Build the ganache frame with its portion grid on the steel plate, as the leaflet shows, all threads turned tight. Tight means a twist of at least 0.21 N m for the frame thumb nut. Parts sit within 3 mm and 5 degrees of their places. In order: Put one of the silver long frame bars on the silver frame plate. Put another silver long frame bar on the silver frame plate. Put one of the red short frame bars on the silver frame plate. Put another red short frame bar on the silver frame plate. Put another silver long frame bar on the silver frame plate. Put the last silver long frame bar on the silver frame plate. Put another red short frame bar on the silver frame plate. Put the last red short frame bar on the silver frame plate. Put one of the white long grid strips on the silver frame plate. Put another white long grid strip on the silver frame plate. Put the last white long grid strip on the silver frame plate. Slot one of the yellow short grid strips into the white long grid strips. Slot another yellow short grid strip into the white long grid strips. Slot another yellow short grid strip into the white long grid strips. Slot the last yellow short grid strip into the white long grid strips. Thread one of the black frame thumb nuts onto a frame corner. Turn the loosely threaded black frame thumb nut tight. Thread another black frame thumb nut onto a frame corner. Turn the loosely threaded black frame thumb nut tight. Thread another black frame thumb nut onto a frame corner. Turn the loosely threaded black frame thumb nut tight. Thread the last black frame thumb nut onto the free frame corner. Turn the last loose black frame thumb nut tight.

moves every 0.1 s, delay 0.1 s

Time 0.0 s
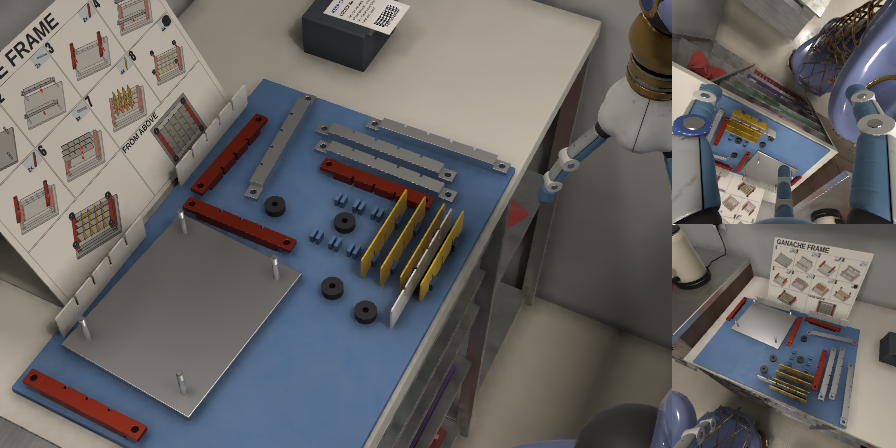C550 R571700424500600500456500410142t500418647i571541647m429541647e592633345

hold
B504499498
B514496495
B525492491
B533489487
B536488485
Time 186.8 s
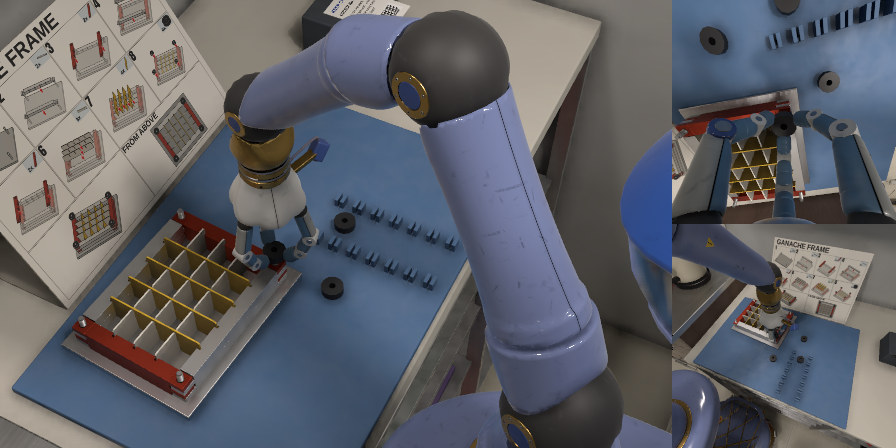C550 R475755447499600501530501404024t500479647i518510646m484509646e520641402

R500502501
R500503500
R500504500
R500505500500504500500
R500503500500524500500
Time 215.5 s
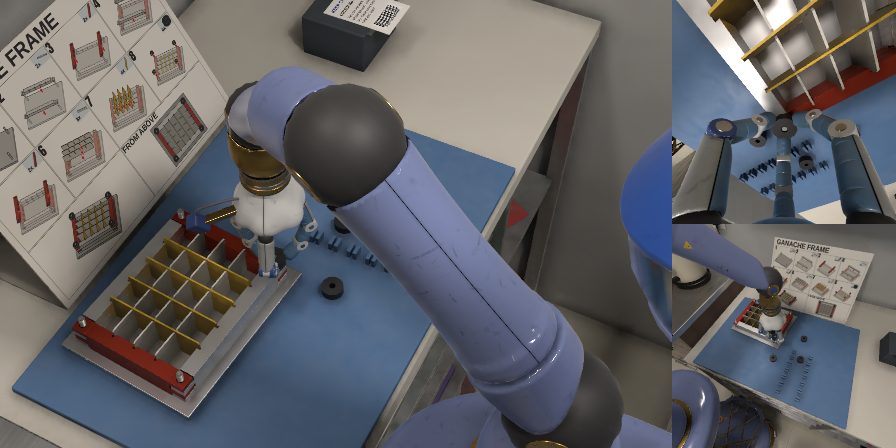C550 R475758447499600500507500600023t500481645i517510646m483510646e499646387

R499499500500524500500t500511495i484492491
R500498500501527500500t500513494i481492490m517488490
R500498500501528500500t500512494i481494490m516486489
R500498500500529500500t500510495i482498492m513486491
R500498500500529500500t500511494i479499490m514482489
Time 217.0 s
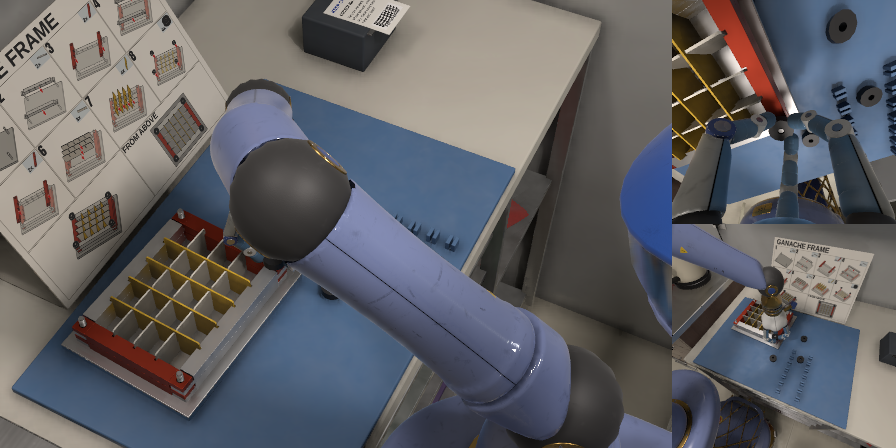C550 R475759448500600501600500498020t500481645i513505644m490518645e487654378

R499498495500530499500
R499498495500530499500
R498498496500529500500t501518491i477506490
R497498497499520500500t501520490i486495492m504467487
R495498496499508500500t500518491i490482490m511480488
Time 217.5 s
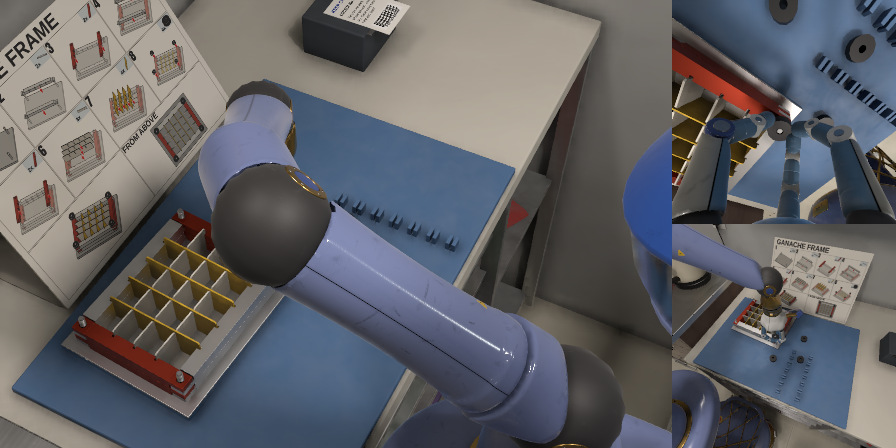C550 R476759448501600501586500450020t500480645i505515642m495517643e483658376

hold
hold
R499500499500500500500i488485489m508479489
hold
hold
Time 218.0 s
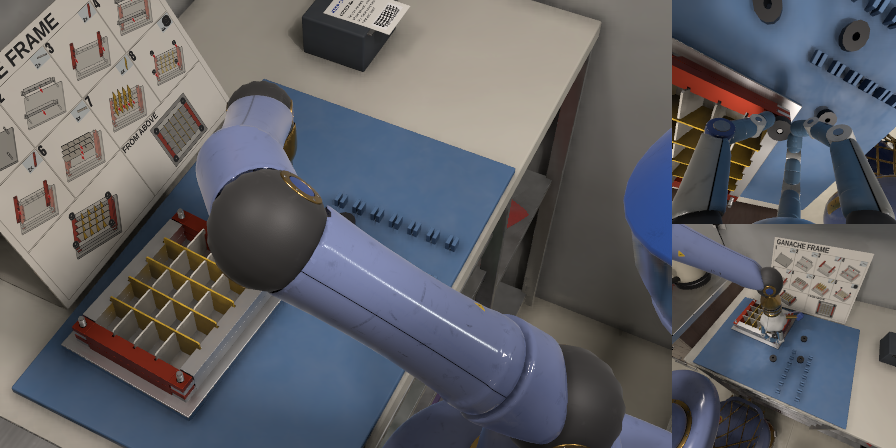C550 R476759448501600502584500446018t500479645i507512642m496517642e483658376

Ri489485490m509481489
R500500500500500500500i489485491
hold
Rm509481490
Rm508481490
Ri490486491
R500500500500500500500m508482490
Ri491486491
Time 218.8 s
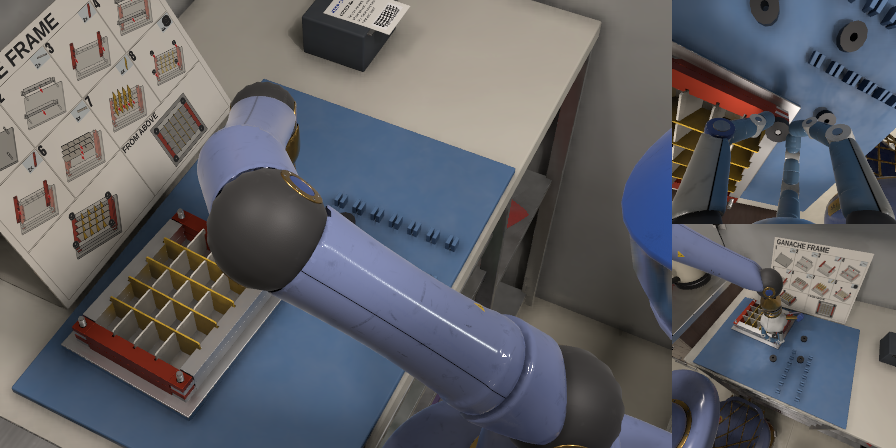C550 R476759448500600502584501446017t500479645i506511642m496516642e483658376

hold
Ri489491492m506484492
Rt500519491i488493492m500488497
Ri489494492m499489498
Rt500511496i496496496m498496499
Rt500501500i504498500m496500500
Rt500499500i506499501m494501500
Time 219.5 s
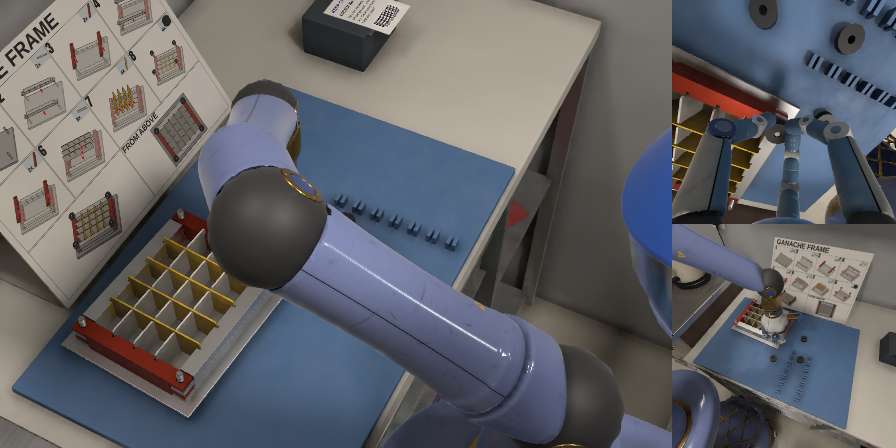C550 R476759449500600502584501445011t500481645i507506640m500512638e483658376

Rt500498500i506499501m493501501
Rt500498499i505501500m493501501
Rt500498499i503502500
Rt500494500i507505503m486503506
Rt500493501i509506504m481506509
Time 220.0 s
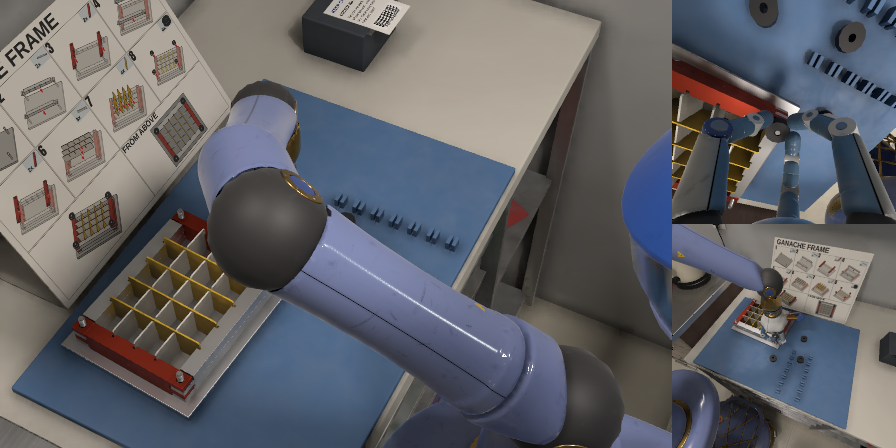C550 R476759448500600502584501445020t500477645i515506641m496514637e483658376

Rt500495501i509506504m475502511
Rt500499501m474501510
R498499499499490500500i503503502m490497503
R496498497498471499500m501498499
R495497497499457499500m505498498
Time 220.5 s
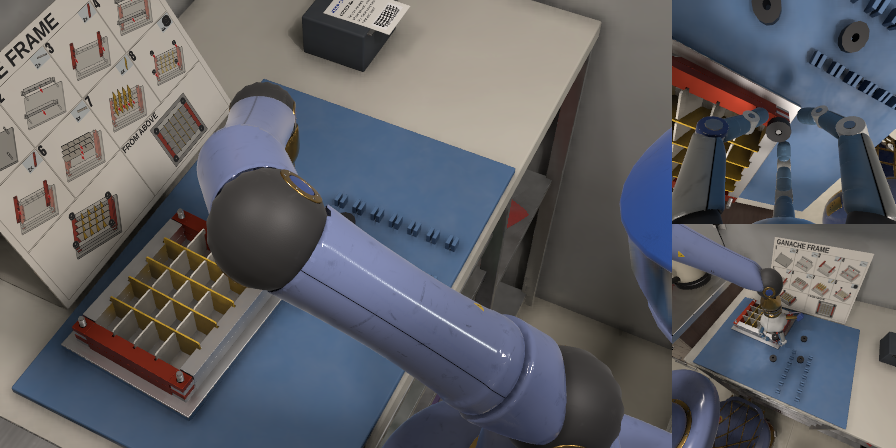C550 R476759448500600501589500455044t500472647i525513646m470516648e485656377

R497498498500450500500m504499499
R499499499499449501500m502499500
R500500500499448500500i499501500m502499500
R500500500500450500500
R500499500500456500500e510493508
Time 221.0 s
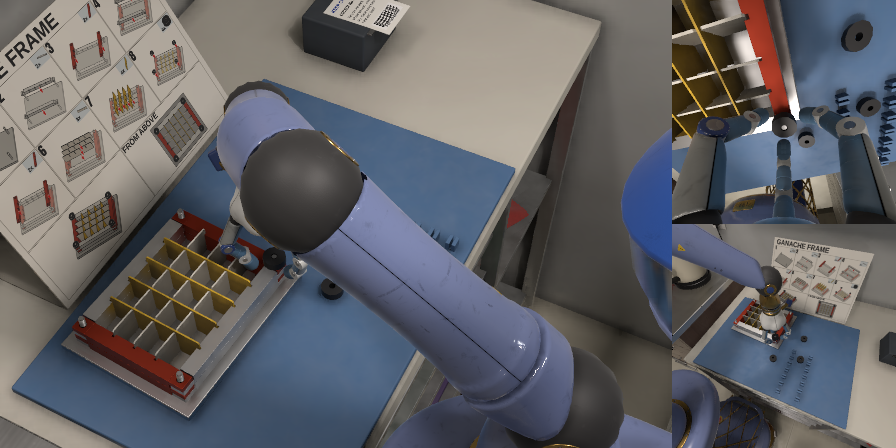C550 R475758447500600501594500535041t500472647i525514647m475514647e491651381

R500499500499468500500
R500500500499484500500
hold
hold
hold
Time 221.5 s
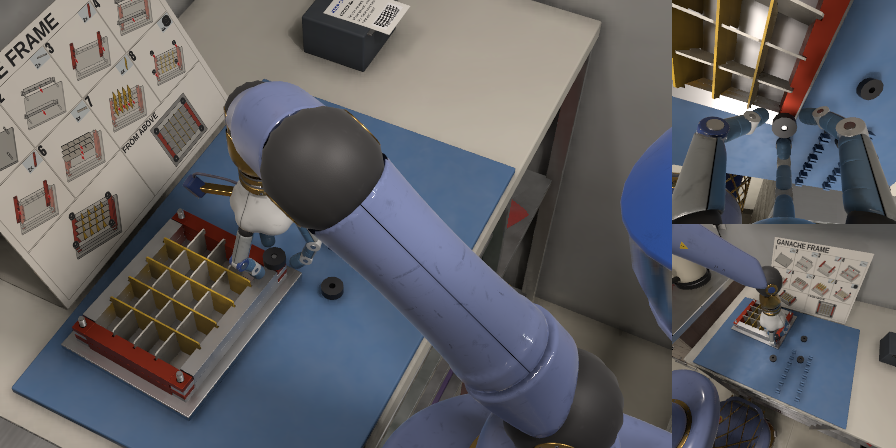C550 R474758447500600501567500574040t500472647i524514647m476514647e494648383

R500500500500500501500t500503500i498498500m502499500
Rt500509500i493496500m507496500
Rt500510500i492495500m508496500
Rt500504498i495497498m505497498
Rt500501500i499500500m501499500
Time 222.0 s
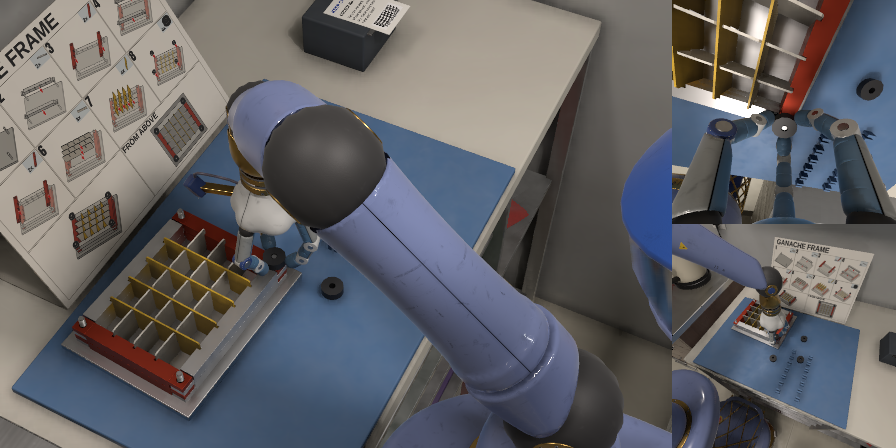C550 R474758447499600501567500574026t500479646i519511646m481511646e495648384

R500500500t500504499i496498499m504498499
Rt500508498i491494497m509495497
Rt500512495i486491493m514492493
Rt500509496i488493494m512493494
R500500500500504500500t500507497i490495495m509495495
R500499500500508500500
R500499500500509500500m509494496
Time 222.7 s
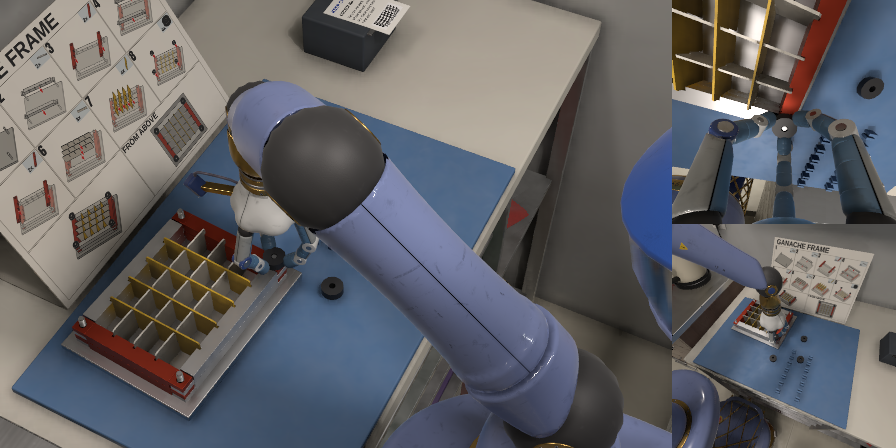C550 R474758447499600500571501570024t500481646i518510646m483511646e494648383

R500499500500509500500
Rt500508497i488496495m510492495
R500499500500502500500t500509496i486496494m511491494
Rt500510495i484495493m512490493
Rm512489493
Rt500510496i484496493
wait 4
R500499500500506500500i484497493m511488493
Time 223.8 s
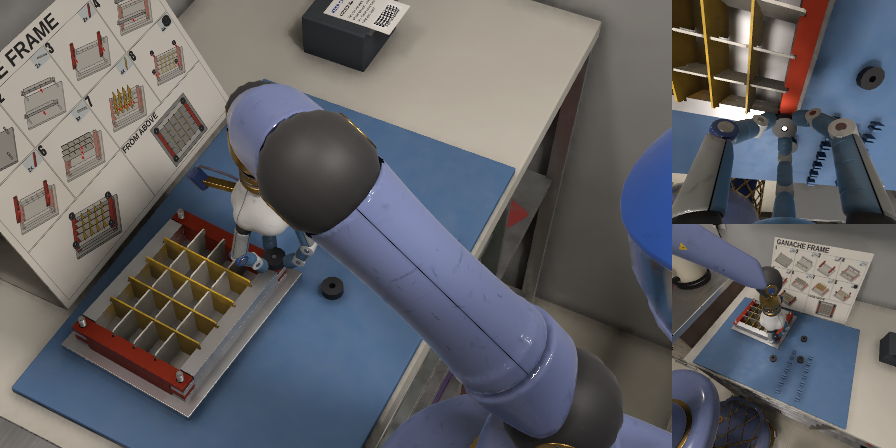C550 R474758447499600500576501564023t500482646i518509646m483511646e494649383

R500499500500511500500
R500499500500509500500
hold
Ri483498493m510486493
hold
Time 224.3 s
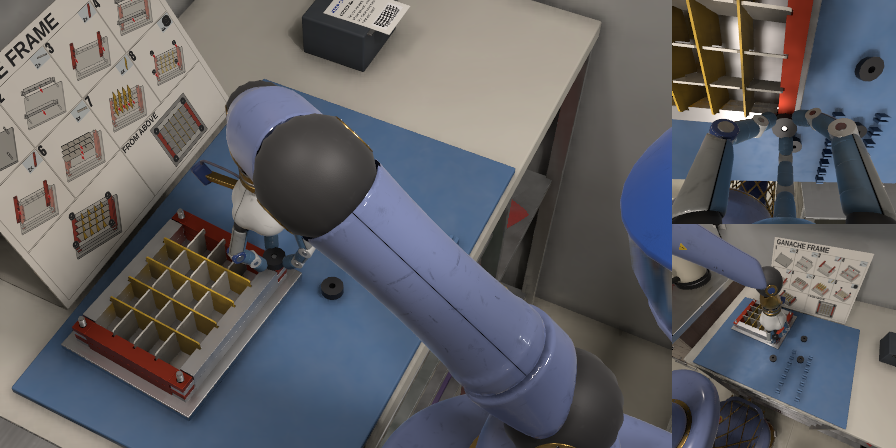C550 R474758447499600500583501556023t500482646i518509646m484512646e493649382

R500499499500502500500
R500499499500506500500
R500499500500511500500i482499493m509485493
R500499500500509500500
Ri486495493m508484493
hold
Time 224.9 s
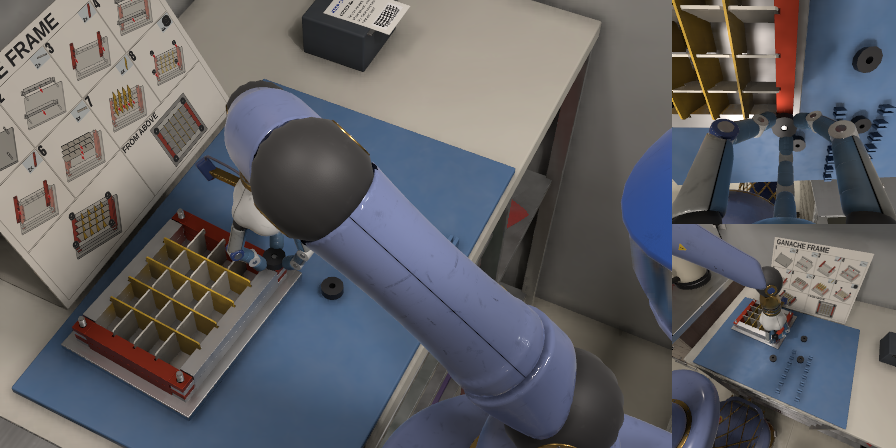C550 R474758447499600500588501548023t500481646i516512646m484512646e492650382

hold
R499498499t500505498i493497497m505493497
Rt500501500i500500501m501500500
Rt500499500i501501500m499500500
Rt500498500m498500500
R500499500t500497499i501501499m498500499
R500497500t500501499i498499499m501498499
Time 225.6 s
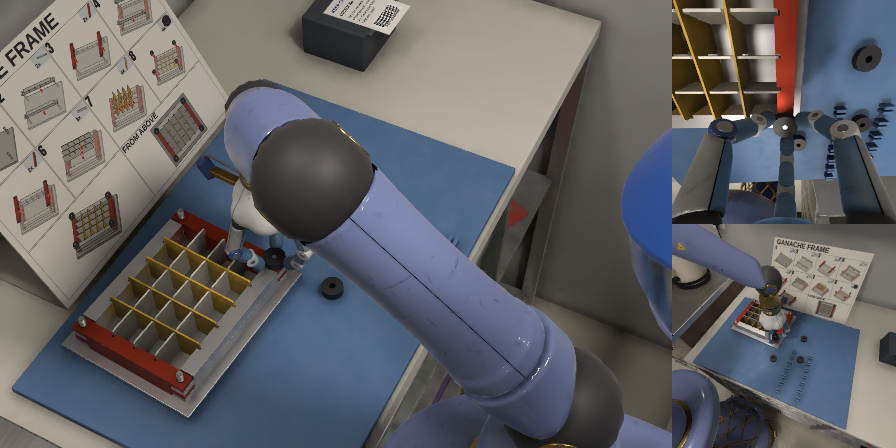C550 R474758447499600500588501547027t500479647i518513647m483515647e492650382

R500488500t500495500i504502500m496501500
R501479501501498500500t500492500i507503500m491502500
R508478507502486502500i508502500m492502500
R514483513503472504500t500495500m495500500
R518489517505463505500
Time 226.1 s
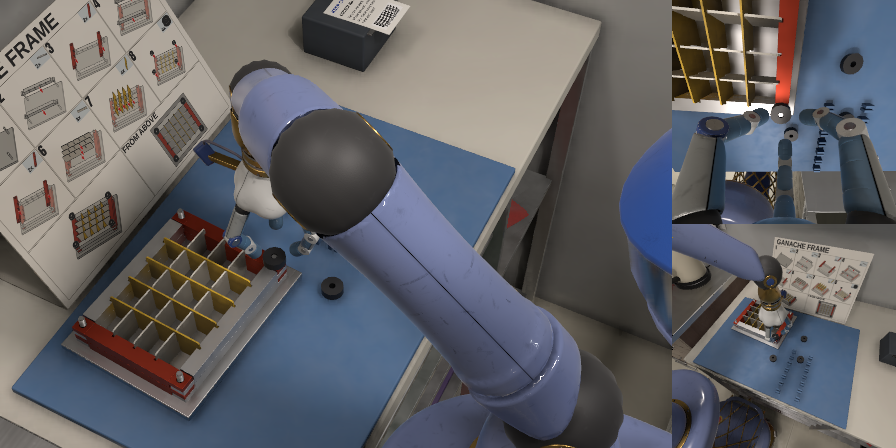C550 R476750449497600502581501559042t500471646i524515646m475516646e496646380

R517495516506458505500
R515498514507456503500
R515499513508456502500e521492512
R514499512509456502500e520493511
R513499512509457502500
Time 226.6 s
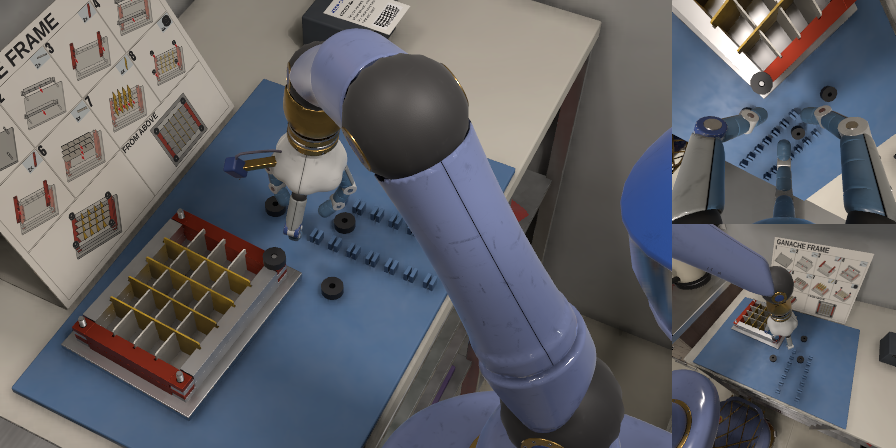C550 R485748458485598509509492599044t500470646i526515646m474515646e512638389

R514500513510457501500
R515501513511456500500
R515502514512456500500
R515504515513458501500
R517510515513461501500
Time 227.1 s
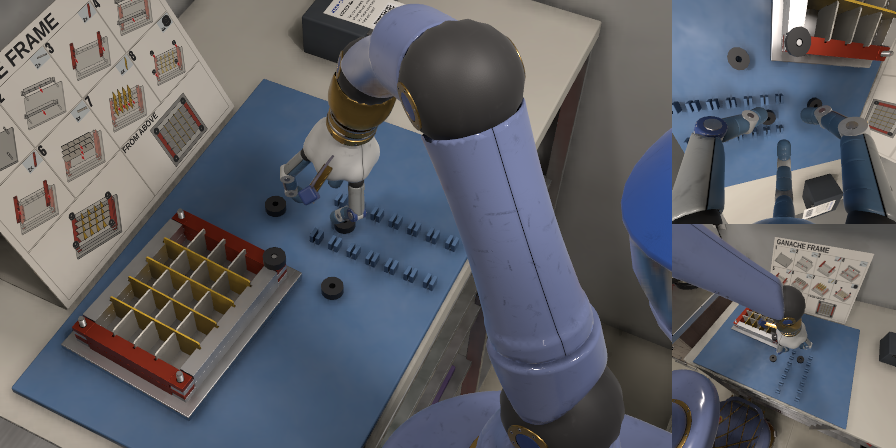C550 R493749465475596514437473573044t500470646i526515646m474515646e524636396

R517516515513467501500
R512520510509479501500
R505521504504491501500
R501514500
hold
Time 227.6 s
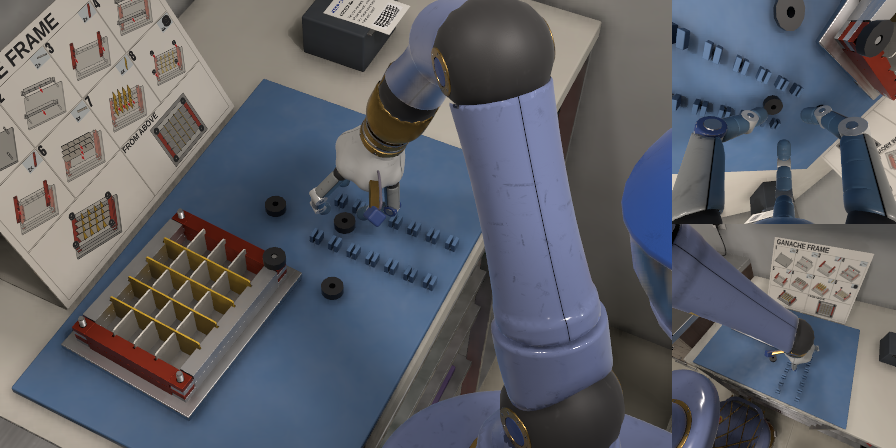C550 R498757470468593517418464544044t500470646i526515646m474515646e529639404

hold
R500499500
R500501501
R500507501
R501514501500500501500e498506510
R501518501
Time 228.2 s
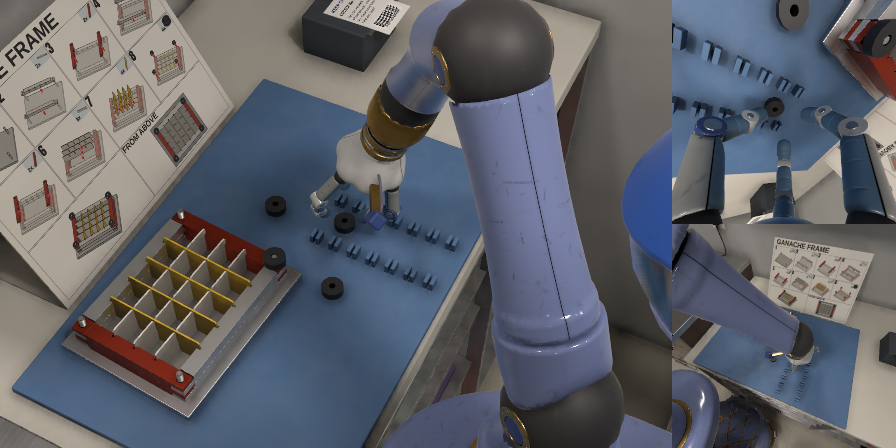C550 R498760470468593517418464544044t500470646i526515646m474515646e528641407

R500516501
R499511500
R499506501
R496503502
R493501504
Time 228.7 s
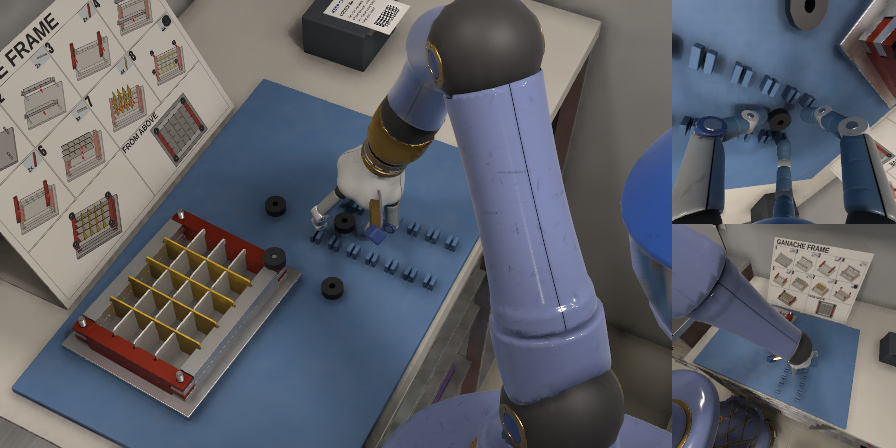C550 R498766470467593517418463544044t500470646i526515646m474515646e528643411

R491499505
R490499505
R489500505
R489500506
R490500506
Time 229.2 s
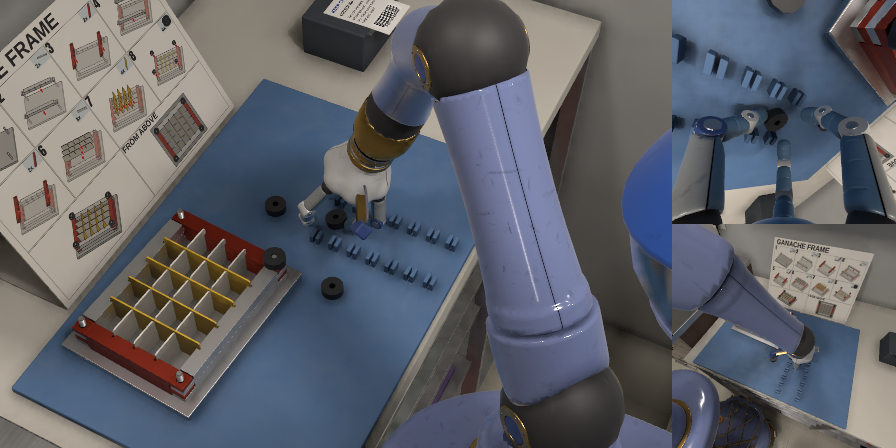C550 R493766473467593517418463544044t500470646i526515646m474515646e525645412

R492500504
R495501502498500496500
R497501502496500491500
R498503501493500486500
R499504501492500484500
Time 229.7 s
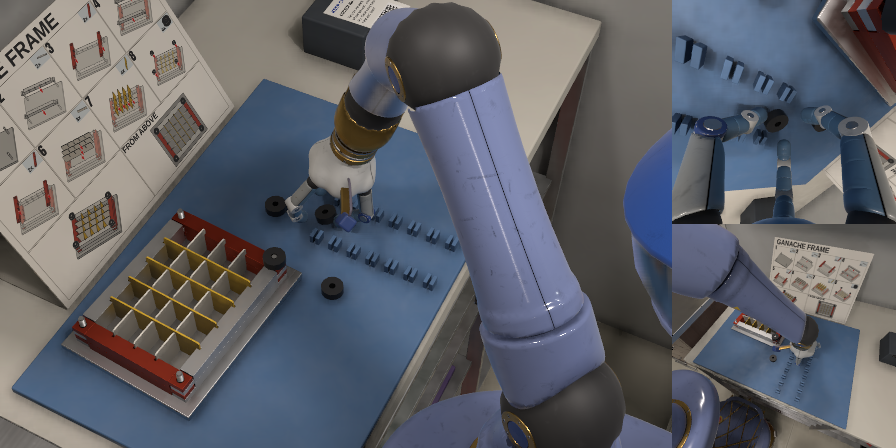C550 R489767475475596513415472545044t500470646i526515646m474515646e514649411

R500504501492500483500
R501503501492500485500
R501502500495500490500
hold
hold
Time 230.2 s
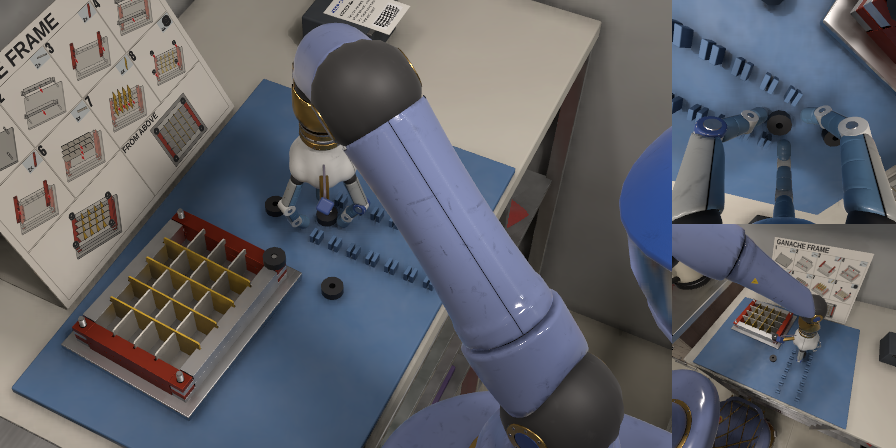C550 R490769474498600500412498547044t500470646i526515646m474515646e503656411

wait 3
R500500500
hold
hold
R502502499t500501500i499499500m501499500
R503503498500500499500t500505499i495497499m506497499
R503502498t500504500i496498500m504498500
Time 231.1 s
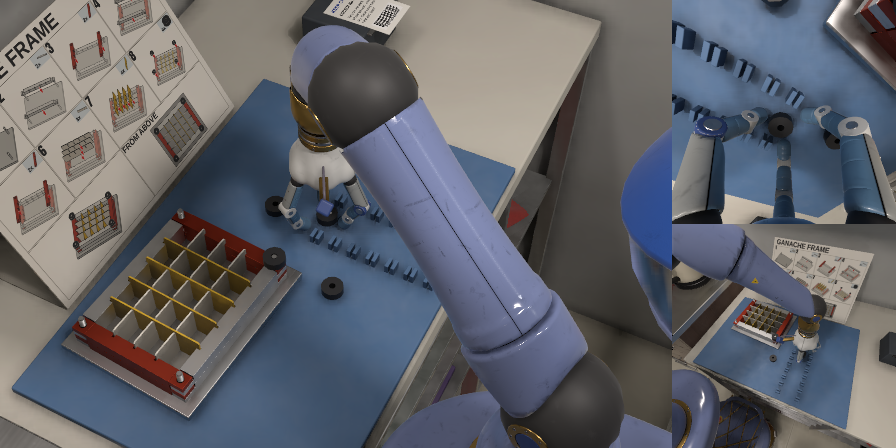C550 R491769474499600501412499547041t500471646i525514646m476514646e503656411

R501500499t500509500i493496500m507496500
Rt500501500i499499500m501499500
Rt500505498i493496497m507496497
Rt500503500i498499500m502498500
Rt500503501i498499501m502499501
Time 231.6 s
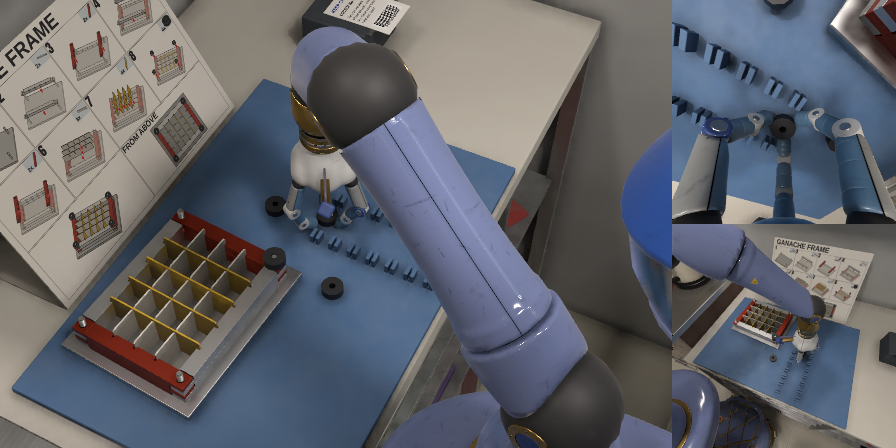C550 R491769474499600501412499547027t500478645i518511645m482510645e503656411

Rt500499501i501500501m499500501
Rt500502498i495497497m506497497
Rt500507496i490494494m511493494
R500498500t500509496i489494495
R500489500t500509497m511494495
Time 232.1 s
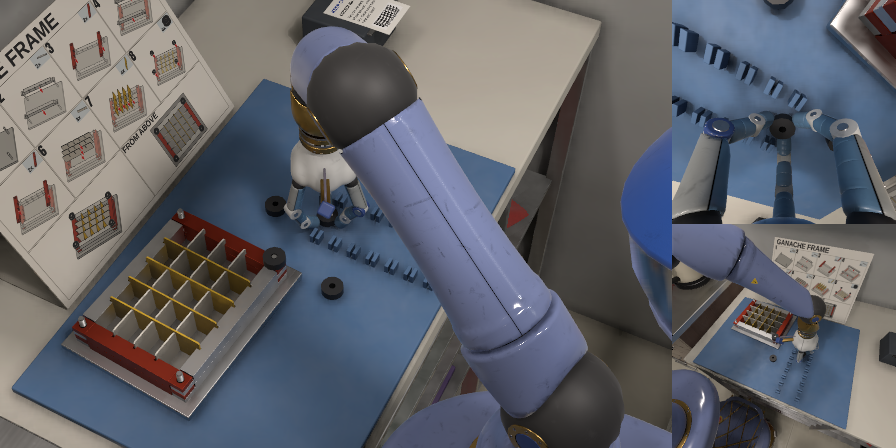C550 R491769474499600501412499547024t500479645i517510645m484510645e503656411

R499478500500499500500m510494495
R491466499500492500500i490494496
R482460497500483500500m510493495
R474468496500471500500i490494495
R469481495499461500500e499499496
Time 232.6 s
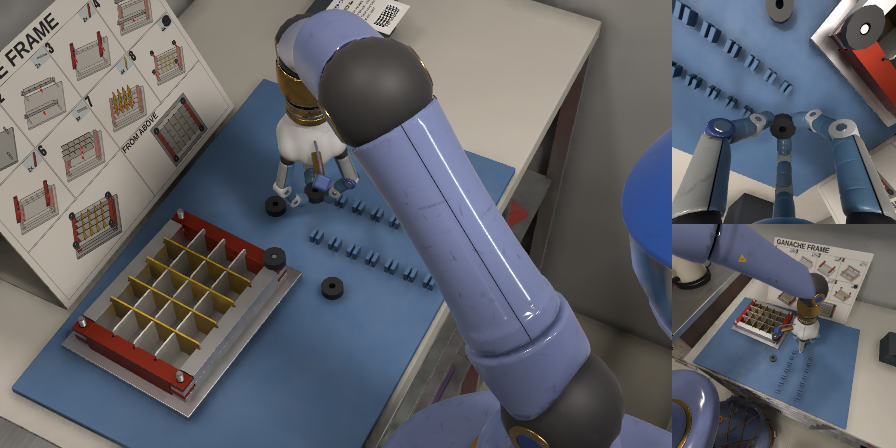C550 R484753472499600501403499524023t500479646i516510645m484510645e506650405

R469491496499457500500e496503500
R472496496500456500500
R474499496500456500500
R475500496499456500500
R475500496499457500500
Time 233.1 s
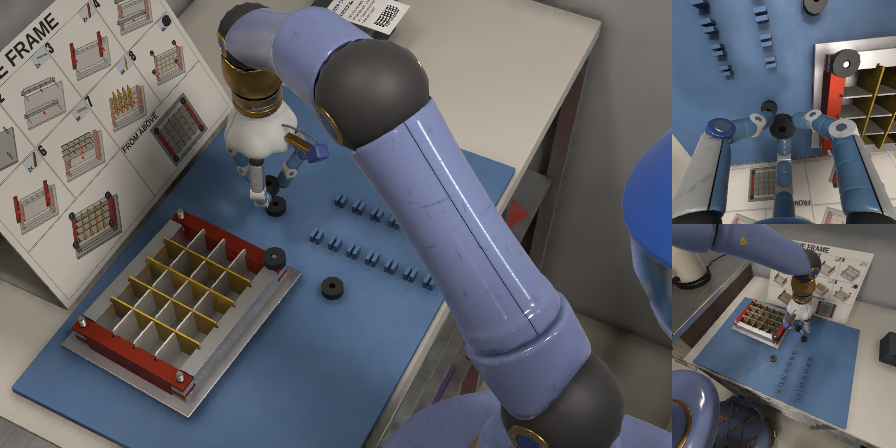C550 R469751470500600500415500447023t500479646i516510645m484510645e504652407

R476500496500456501500
R476500496500456501500
R475500496500456501500
R473500496500457501500
R472500496500457501500e491511505
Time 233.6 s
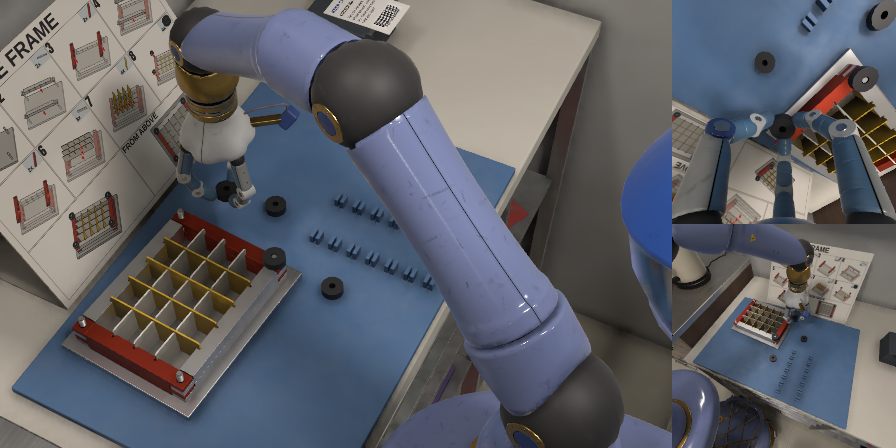C550 R456751468500600500480500402023t500479646i516509645m484510645e503656411

R471501496500459500500
R472503495500464500500t500509496i491493495m509493495
R477506496500474501500
R483508497500484501500
R491506499500492501500i493492496m507493496
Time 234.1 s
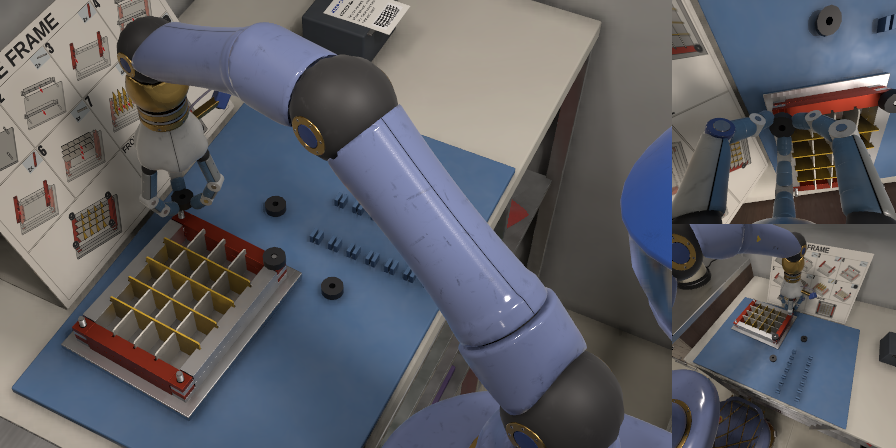C550 R444753467500600499534499406023t500478646i516510645m485509645e499662413

hold
hold
hold
R500500499
R501501499t500509496i494493496m506493497
R503502498501500500500i495493497m505493497
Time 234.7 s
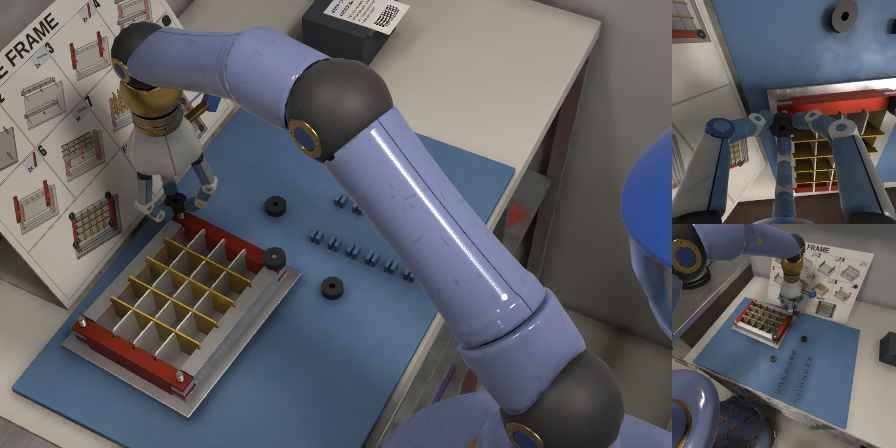C550 R443754466500600500538500407023t500478646i516509645m484509645e498663414

hold
R501502499m505494497
Rt500509496i496493497
R499501500
Rm504494498
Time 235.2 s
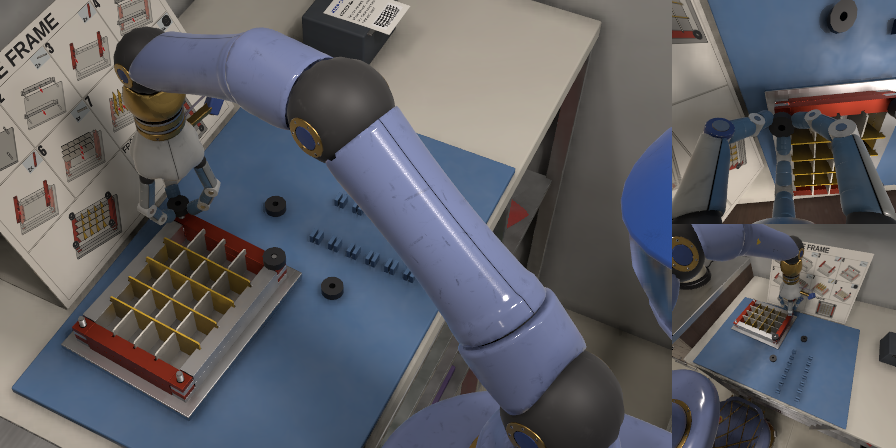C550 R443755466500600500538500407023t500478646i516509645m484509645e498663413

R500501499
R501501499
hold
R501501501i496495498m503495498
R500501501
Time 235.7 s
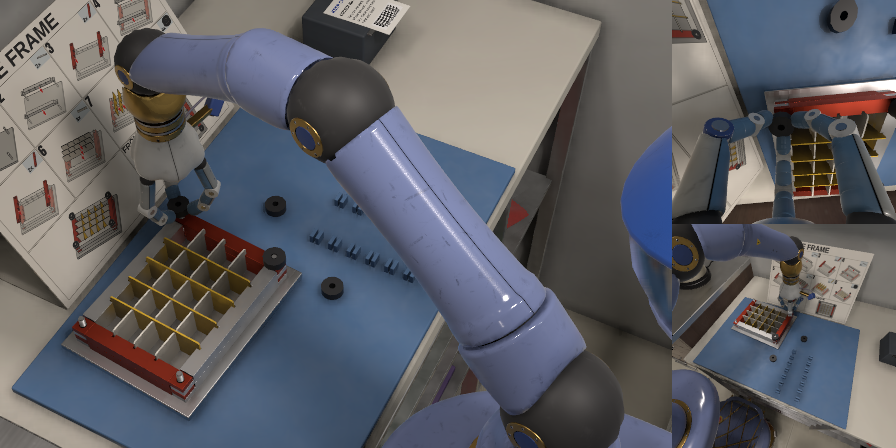C550 R443755466500600500538501408023t500477646i516508645m484508645e498663413

R500502500
R500504499
R500504500
R500504500500504500500
R500503500500524500500
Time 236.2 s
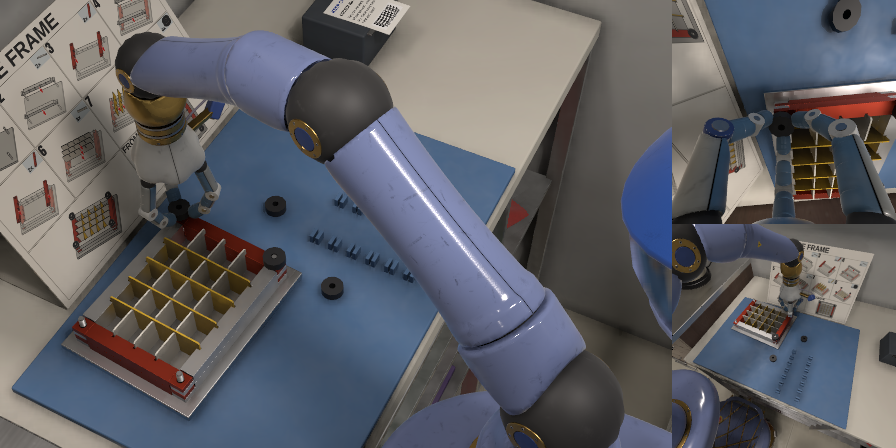C550 R443757466500600500537500407023t500477646i517509645m484508645e498663414

R499501500500546500500
R499500500500557500500
R500500501500559500500
R500500501500559500500
R500500501501559500500e489503488
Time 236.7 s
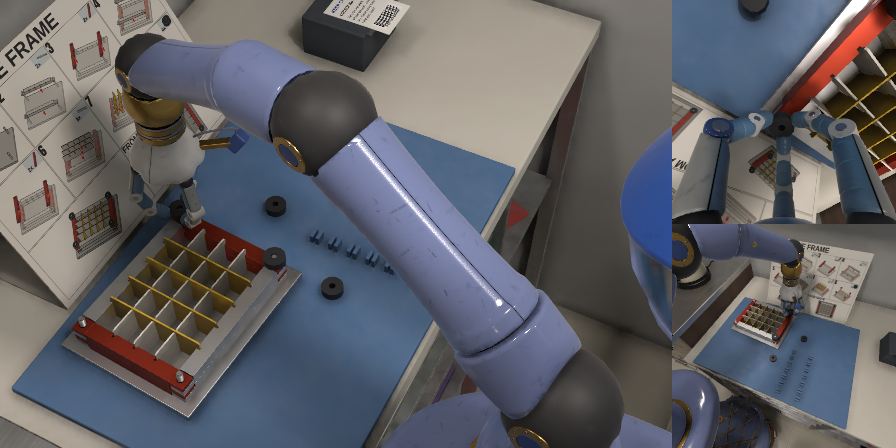C550 R443757466499600500444500417023t500478646i516509645m484509645e493664410

R500500501501559500500
R500500501500558500500t500510496i497494498m503493498
R500500501500558501500
R501500501500559501500
R501500501500560500500t500509497e489506490
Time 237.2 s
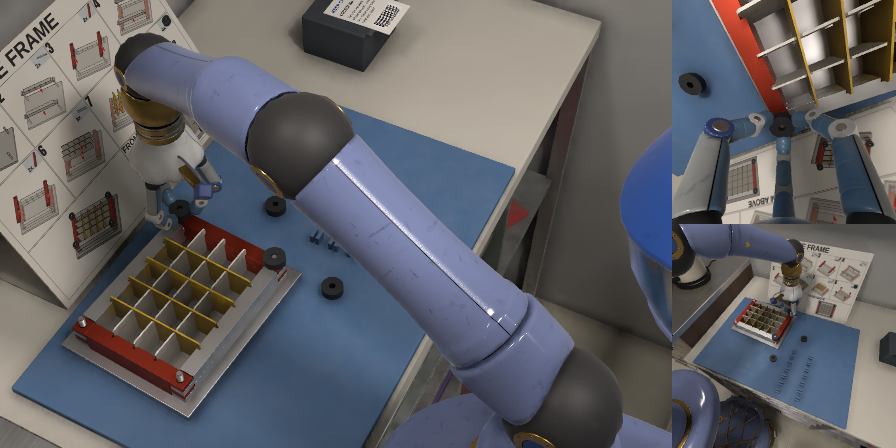C550 R442757467499600501401499511023t500478646i517509645m484509646e488666405

R501500501500559500500
R501500500500558500500
R501500500500559500500
R501500500500559500500
R501500500501559500500
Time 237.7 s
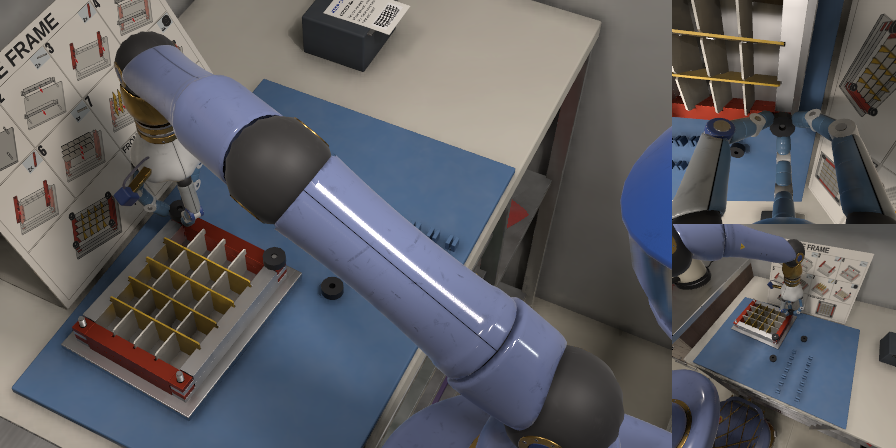C550 R443757467500600501463499593023t500478646i517509645m484509646e483670401

R502500500501559501500e490508490
R501500499500559501500
R501500499500559501500
R501500499500558500500
R501500499501559500500
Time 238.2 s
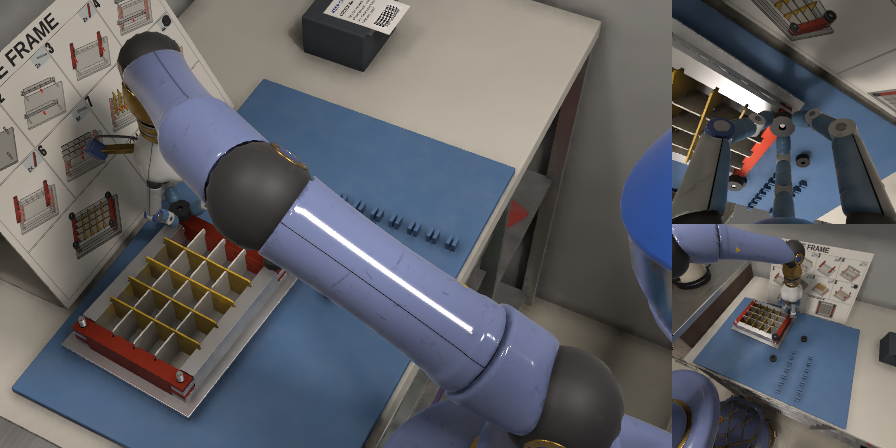C550 R443757467500600501564500576024t500478646i518509646m484509646e479673397

R500500499501559500500
R500500499500559501500e492510492
R500501499500559501500t500506497i496495498m502495498
R500500499500559500500t500502499i499498499m501498499
R500500500500555500500t500499500i501500500m499500500
